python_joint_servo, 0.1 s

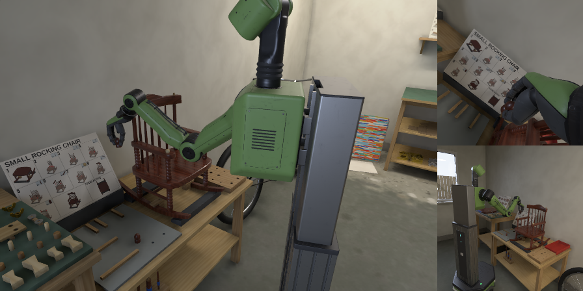R joints 43 12 88 -95 11, 656 -268 353, 0 -3 -100, 96 -29 1, 13, tips 16 30 124, 24 58 125, 5 59 126, -10 43 56. Torso joints 713. Base. Camera 17 767 838, 18 -90 -39, -98 -21 3
arm.servo_j([0.751, 0.203, 1.540, -1.657, 0.197])
arm.gripper.move(0.013)
arm.move_thumb(0.016, 0.030, 0.124)
arm.move_index(0.024, 0.058, 0.125)
arm.move_middle(0.005, 0.059, 0.126)
arm.move_ring(-0.010, 0.043, 0.056)
torso.move(0.713)
base.move(0.000, 0.000, 0.000)

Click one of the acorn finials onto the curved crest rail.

arm.servo_j([0.855, 0.246, 1.523, -1.754, 0.210])
arm.gripper.move(0.001)
arm.move_thumb(0.016, 0.049, 0.118)
arm.move_index(0.022, 0.048, 0.121)
arm.move_middle(0.005, 0.047, 0.121)
arm.move_ring(-0.010, 0.042, 0.056)
